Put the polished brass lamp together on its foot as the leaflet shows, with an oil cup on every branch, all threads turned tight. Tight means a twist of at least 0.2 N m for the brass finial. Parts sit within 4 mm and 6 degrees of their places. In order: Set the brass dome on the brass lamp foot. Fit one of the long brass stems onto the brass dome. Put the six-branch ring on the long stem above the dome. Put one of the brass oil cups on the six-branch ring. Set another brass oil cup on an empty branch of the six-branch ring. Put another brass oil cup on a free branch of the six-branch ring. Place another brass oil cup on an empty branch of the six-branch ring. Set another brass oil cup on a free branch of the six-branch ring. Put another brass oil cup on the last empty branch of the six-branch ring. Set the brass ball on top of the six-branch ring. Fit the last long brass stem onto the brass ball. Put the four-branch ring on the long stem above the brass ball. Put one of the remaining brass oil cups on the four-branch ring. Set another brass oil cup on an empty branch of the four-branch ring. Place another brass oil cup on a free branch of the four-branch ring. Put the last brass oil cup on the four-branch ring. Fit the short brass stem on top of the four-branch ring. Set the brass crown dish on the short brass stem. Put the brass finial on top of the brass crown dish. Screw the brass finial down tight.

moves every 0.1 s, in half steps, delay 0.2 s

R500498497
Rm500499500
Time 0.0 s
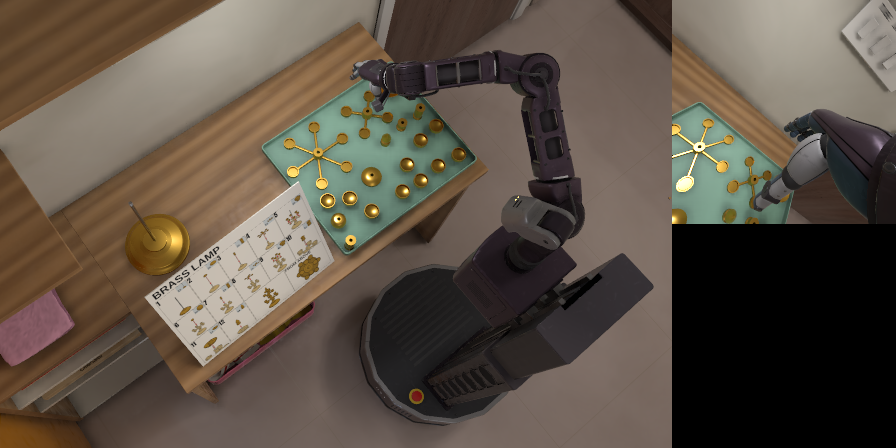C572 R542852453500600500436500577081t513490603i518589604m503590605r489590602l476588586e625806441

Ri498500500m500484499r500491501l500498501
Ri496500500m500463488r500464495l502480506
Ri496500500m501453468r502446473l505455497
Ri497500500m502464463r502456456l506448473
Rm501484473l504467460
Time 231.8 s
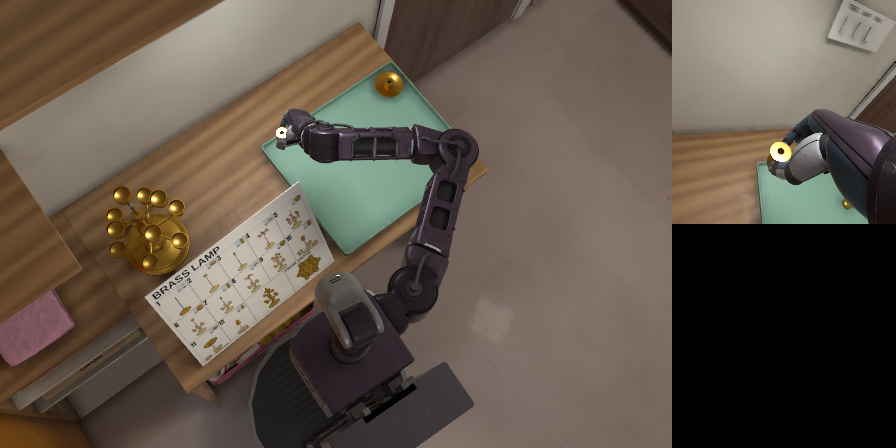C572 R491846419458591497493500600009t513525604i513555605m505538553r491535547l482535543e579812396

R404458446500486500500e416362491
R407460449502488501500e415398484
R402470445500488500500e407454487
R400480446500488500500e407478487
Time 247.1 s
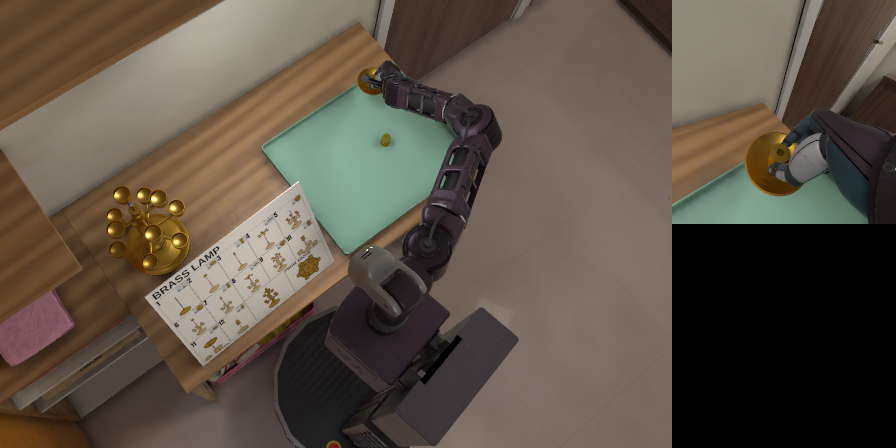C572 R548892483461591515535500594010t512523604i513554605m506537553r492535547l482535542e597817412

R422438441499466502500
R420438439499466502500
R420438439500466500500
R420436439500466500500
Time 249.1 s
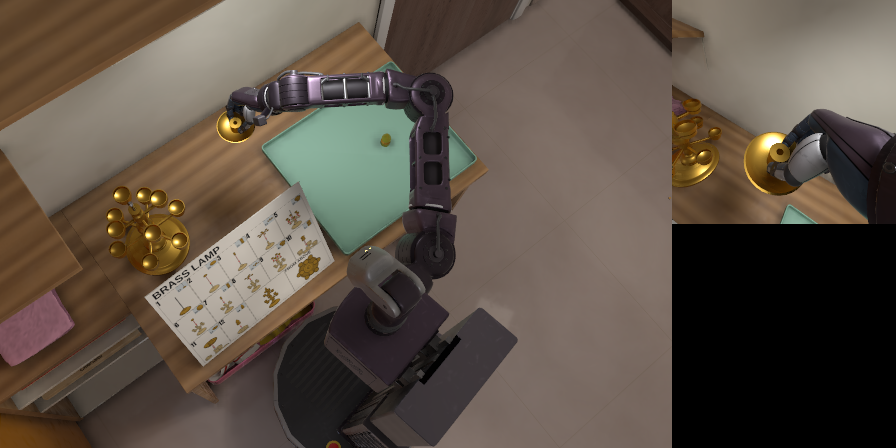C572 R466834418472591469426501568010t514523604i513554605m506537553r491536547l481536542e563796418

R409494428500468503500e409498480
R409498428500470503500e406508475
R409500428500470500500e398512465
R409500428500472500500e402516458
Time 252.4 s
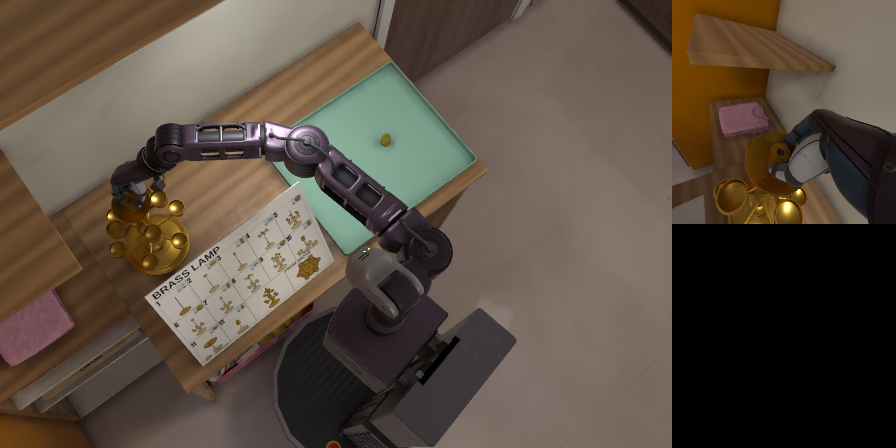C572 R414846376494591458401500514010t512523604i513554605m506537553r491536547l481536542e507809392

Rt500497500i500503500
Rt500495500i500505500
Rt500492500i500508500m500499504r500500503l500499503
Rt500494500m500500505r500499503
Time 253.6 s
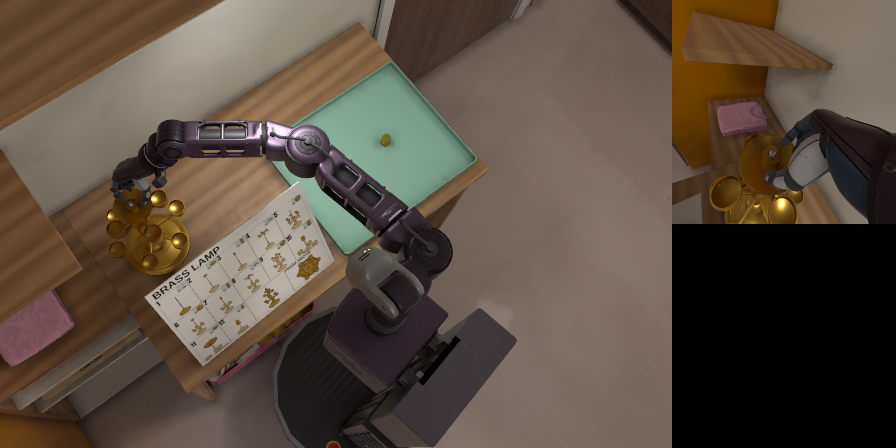C572 R415844379494591458401500514024t512514604i512564605m506537562r491534554l482533549e507809393

R574520558506496500500
R586530553507494498500
R590534551508494499500
R590536548508494499500e583514550
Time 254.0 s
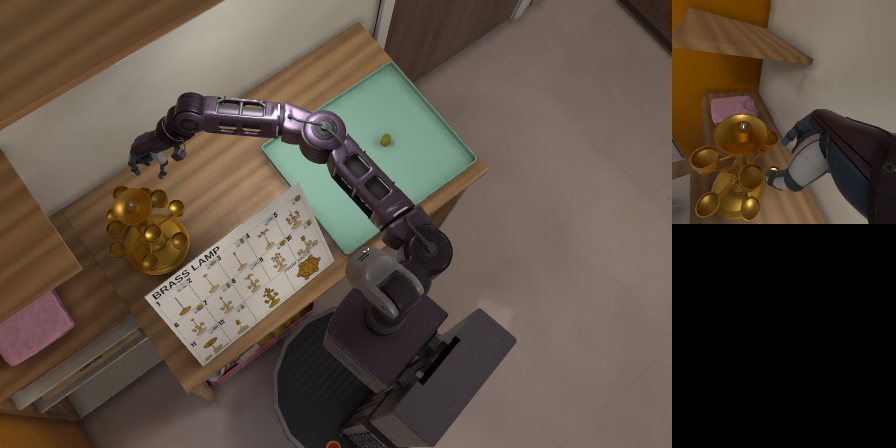C572 R427845395495592461401500512025t512514604i512565605m506537563r491534555l482533550e521809405

R589536547507492498500e582510539
R590536548508492497500
R590536548510494498500
R589536550508494499500
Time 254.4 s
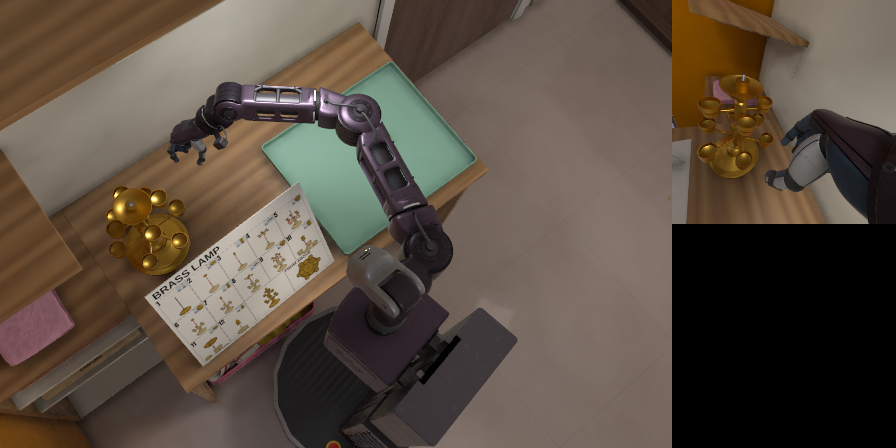C572 R444852405497594466400499508025t512513604i512565605m506537563r491534555l482533550e535811413

R590536548507494498500
R592534547507494498500
R591536544508492499500
R593536543508492499500e577508503
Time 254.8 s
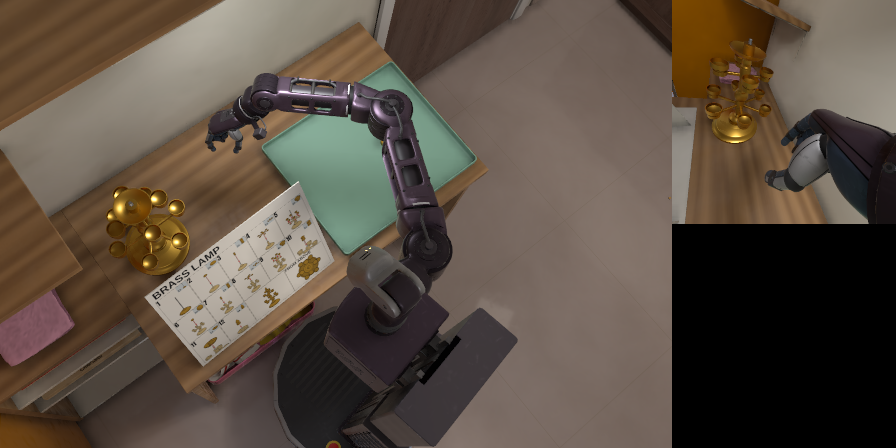C572 R462859417498596472400500504025t512513604i512565605m506537563r491534555l482533550e552815418

R592534540508494499500
R595534537508494499500
R596534535508494499500
R599534535508494499500
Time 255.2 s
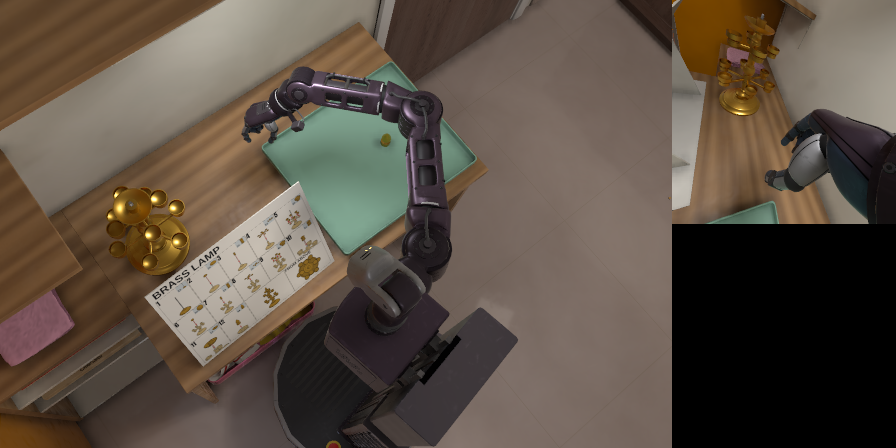C572 R484868428500598479400499498025t512513604i512565605m506537563r491534555l482533550e572818419

R599532532508494499500
R600534528507494498500
R598532526507494498500
R600534528508494499500
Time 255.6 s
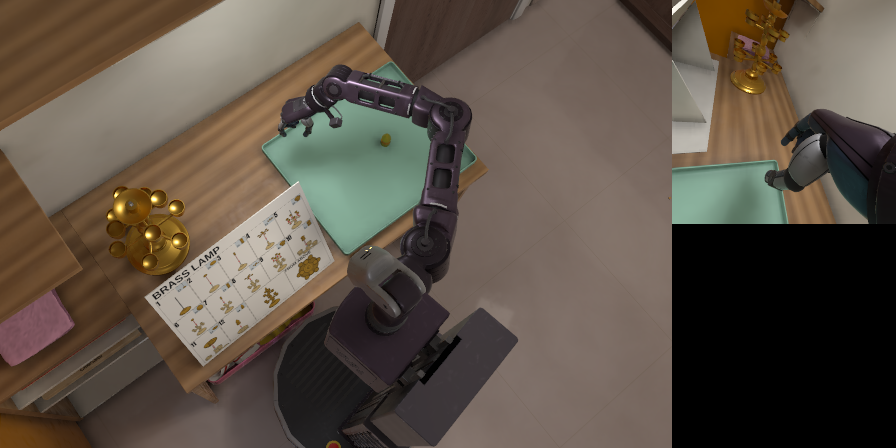C572 R502875435500599484400499495025t512513604i512565605m506537563r491534555l482533550e584820417

R600534528507494501500
R600534528507496501500
R598532526508496499500
R598532526508494499500
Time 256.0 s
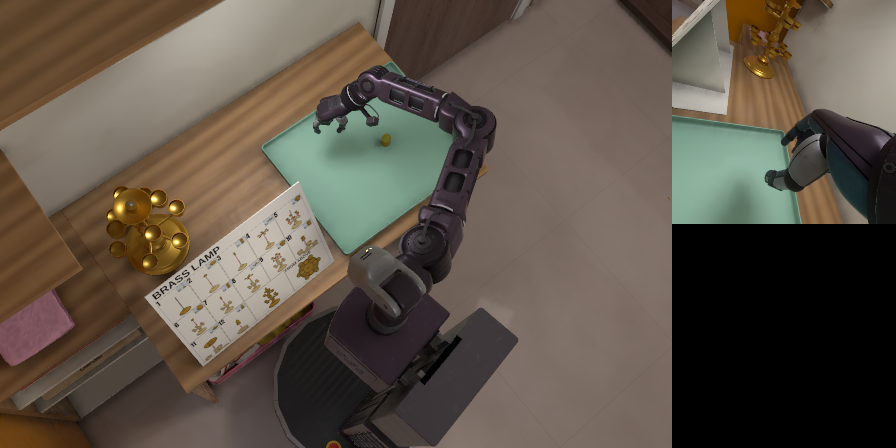C572 R526883442501599490401500490025t512513604i512565605m506537563r491534555l482533550e599819411

R600534528508494499500
R598536526507494501500
R590540524507494501500
R578546522507496501500
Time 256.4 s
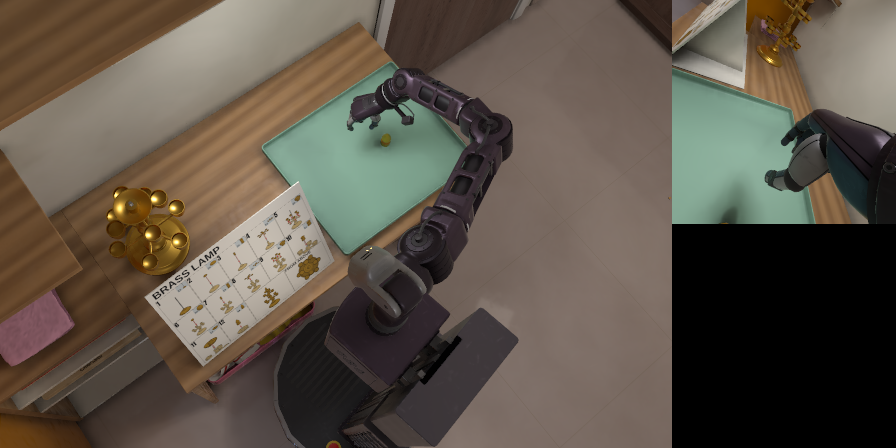C572 R545889448501600495401500487025t512513604i512565605m506537563r491534555l482533550e604819409

R554548514506496500500
R525546505
R506534500
hold
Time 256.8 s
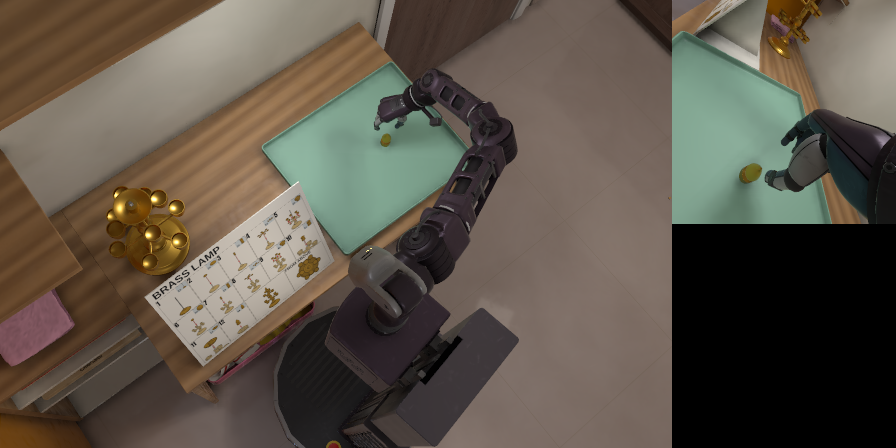C572 R561899453499600499401499483025t512513604i512565605m506537563r491534555l482533550e605821408

hold
hold
hold
hold
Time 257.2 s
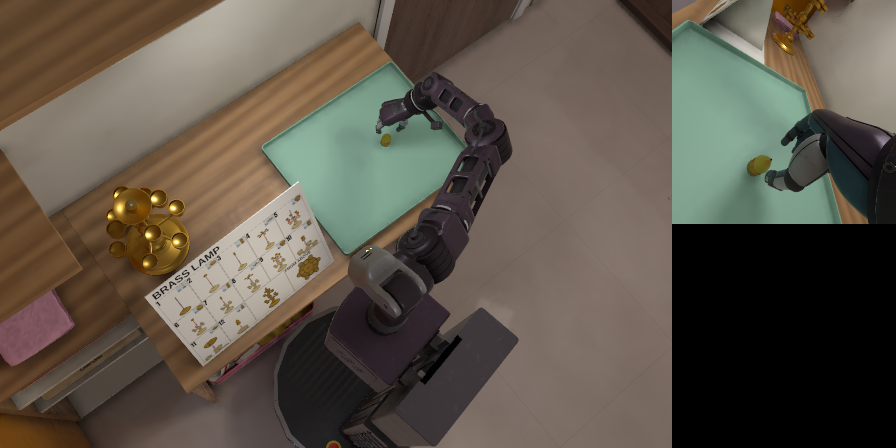C572 R562903454500600500401500483025t512513604i512565605m506537563r491534555l482533550e603823408

hold
hold
R496500499
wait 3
R500512497
R498528496
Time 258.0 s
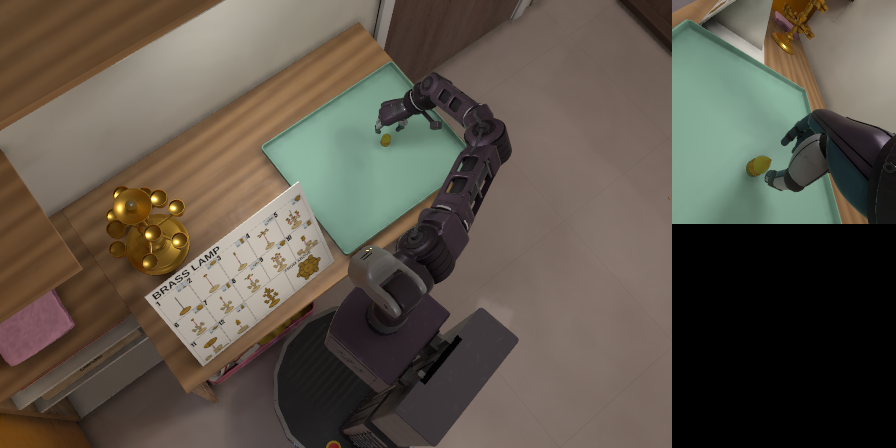C572 R561903454500600500401500483025t512513604i512565605m506537563r491534555l482533550e603823408

R497538497
R498542499t500505500i500495500
R498536499
R498526499i500494500
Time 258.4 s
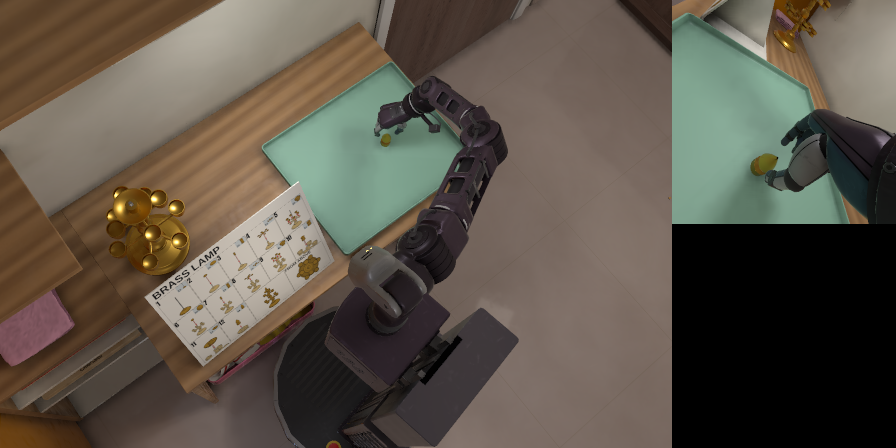C572 R561908453500600500401500483025t512513604i512565605m506537563r491534555l482533550e601827409

R498512499t500504500i500494500
Rt500504500i500494500
R500498497i500494500
Rt501499500i501494500
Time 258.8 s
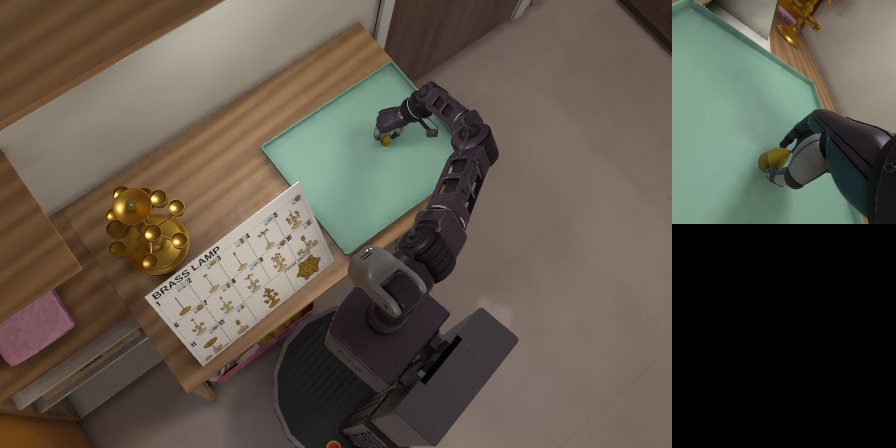C572 R561914454500600500401500483017t512518604i512558606m506537563r491534555l482533550e598831409

Rt501503500i501496499
Rt501510498i501490497m500500498r500500499l501500499
Rt501518495i502485494m500500497r500500497l501500498
Rt502519495i503483494
Rt502520495i503482494m500500497l501500498
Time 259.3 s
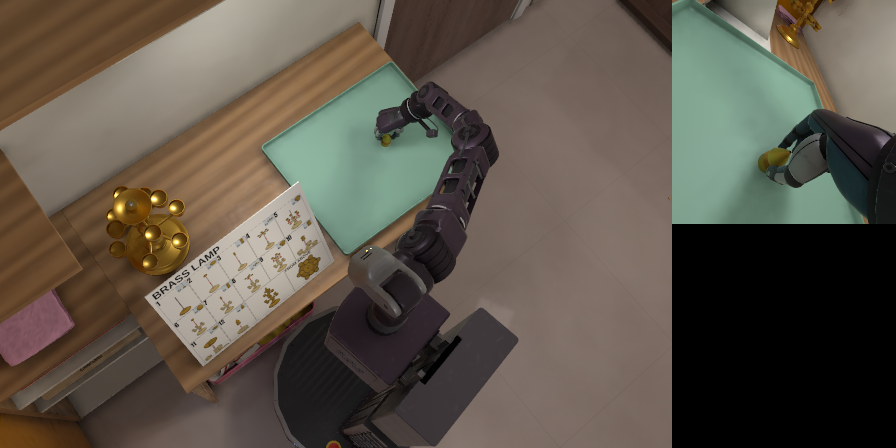C572 R561914453500600500401500483013t512520605i513553605m506537562r491534555l482533550e598831409

Rm500500497r500500498l501500498
Rr500500498
R498486499i503482493m500500497r500500498l500500498
R498464499
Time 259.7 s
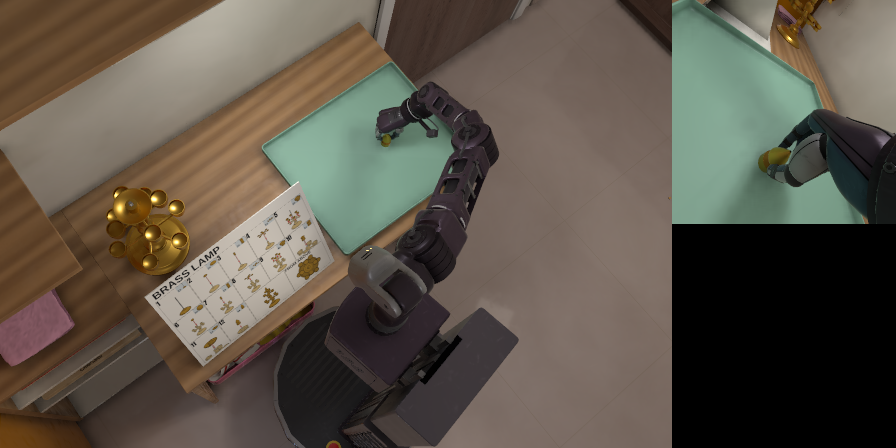C572 R561914453500600500401500483012t513521605i513553606m506537558r491534552l483533547e598831409

R488440492m500500497r500500498l500500498
R470428482500502500500
R447428470
R426438460500502500500m500501498r500501498l500501499
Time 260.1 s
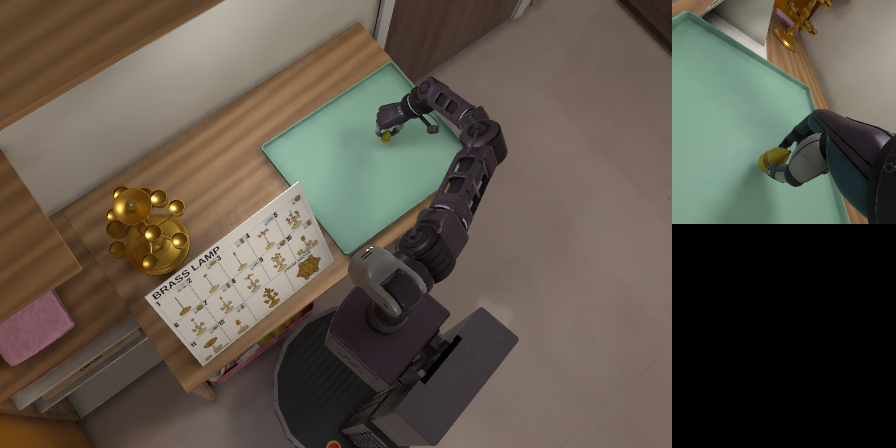C572 R560906453500600500401500483012t513521605i513553605m506537555r492534550l482533545e601826409

R413446454500504500500
R408448453
R408448453499504502500
R408448453499504502500
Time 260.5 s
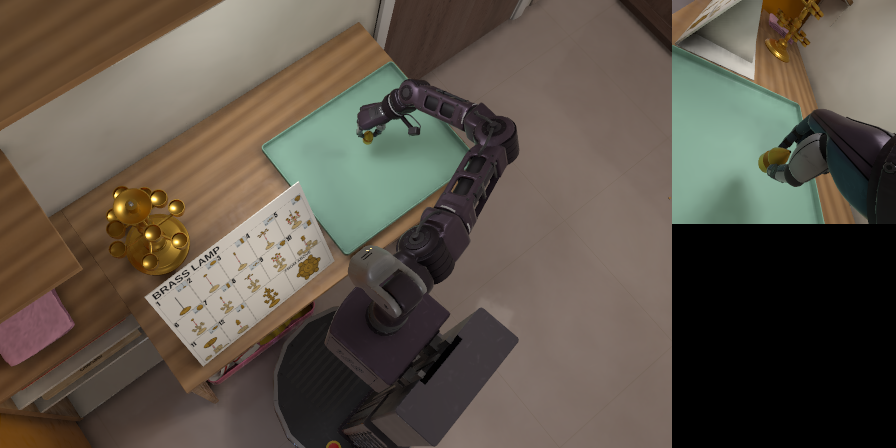C572 R544893445501600501401501485012t513521605i513553605m506538553r492535548l482534544e606819407

R410450452499504502500
R408450450
R410448452500504500500
R408448453
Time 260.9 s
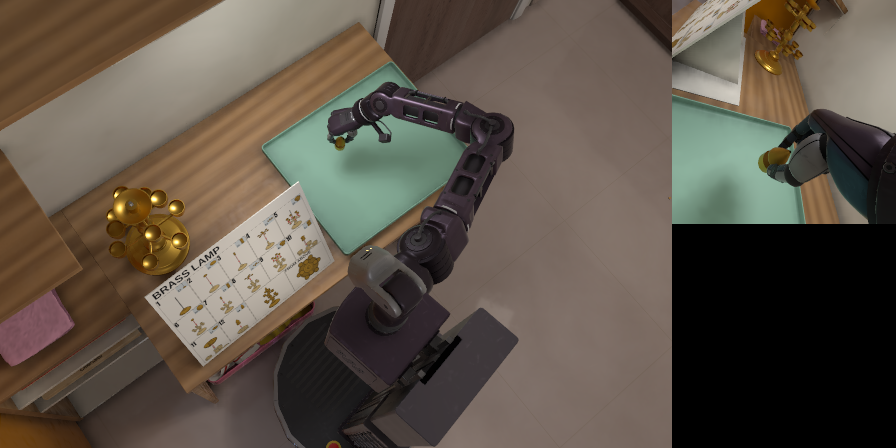C572 R523882433500600500401500488012t513521605i513553605m506538552r492535548l482534544e602819410

R410450452499504502500
R408448450499504502500
R410450452
R410450452500504500500
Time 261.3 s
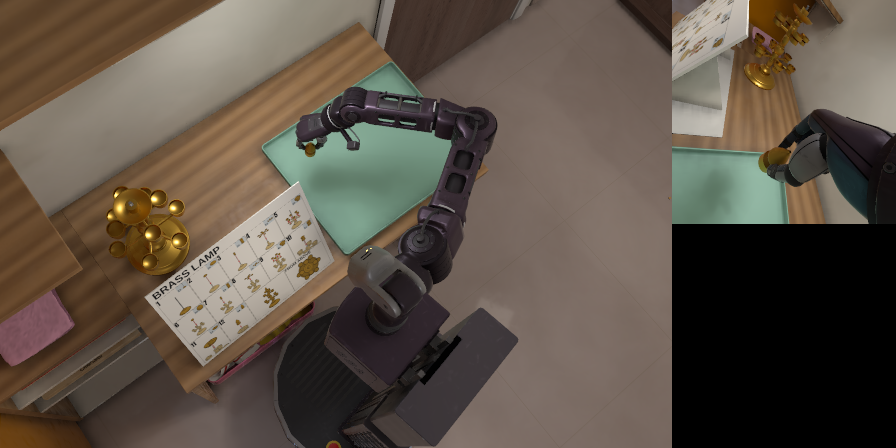C572 R504871423500600500400500490012t513521605i513553605m506538552r492535548l482534544e592821414

R410448452e419496520
R410448452500504500500e416488518
R410448452
R410450452500504500500
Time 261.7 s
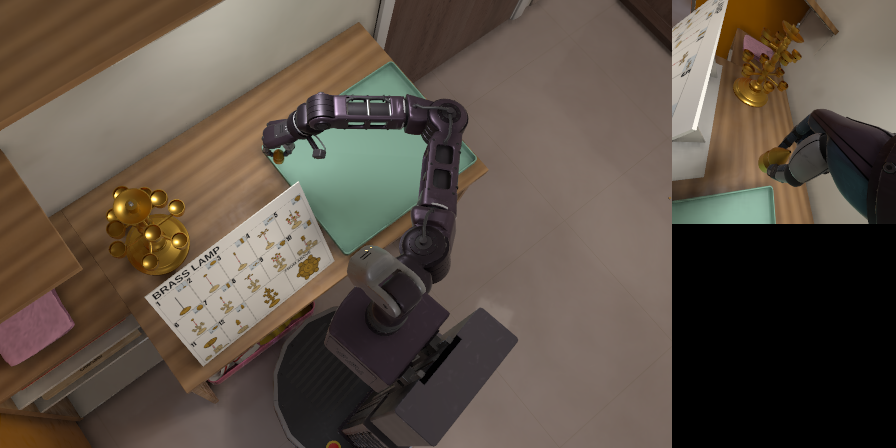C572 R488862415500600500400500492012t513521605i513553605m506538552r492535548l482534544e579822417

R410448452
R410450452502504501500
R411448450
R413448451502504501500
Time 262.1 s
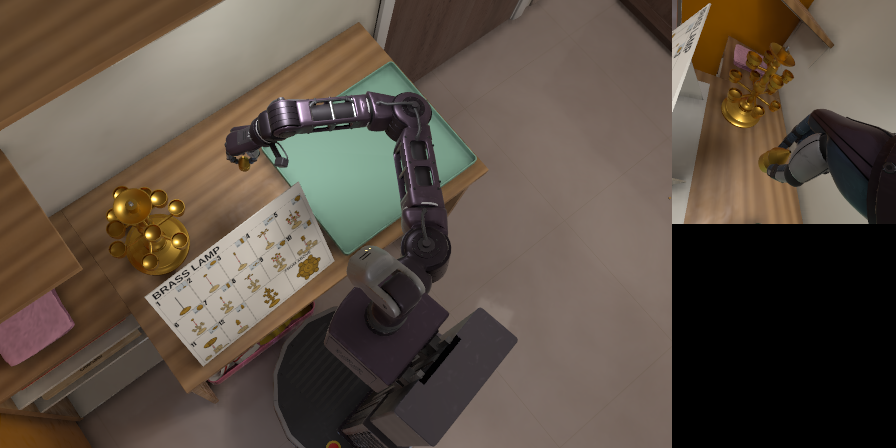C572 R469852405500600499400500495012t513521605i513553605m506538552r492535548l482534544e559819419

R411448450
R411450450500504500500e407462467
R411450450
R408452450502504501500e413446451
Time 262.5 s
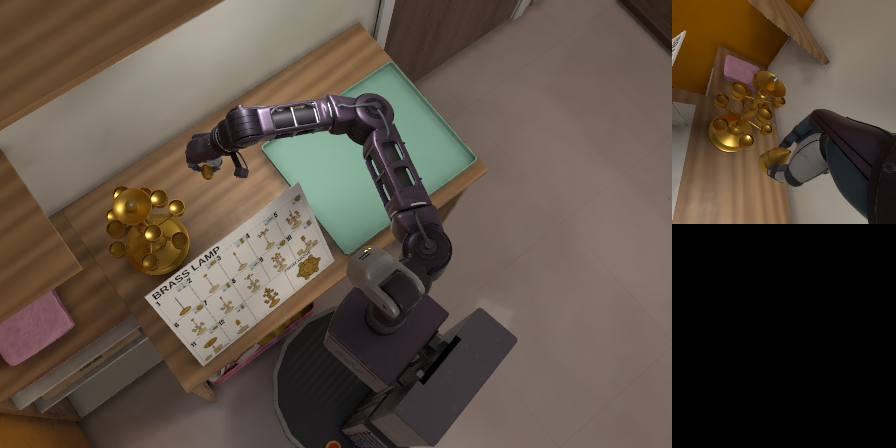C572 R450842395500600500400500497012t513521605i513553605m506538552r492535548l482534544e538814414

R408460450e415450443
R407464449502504501500
R407474449
R414490453500504503500
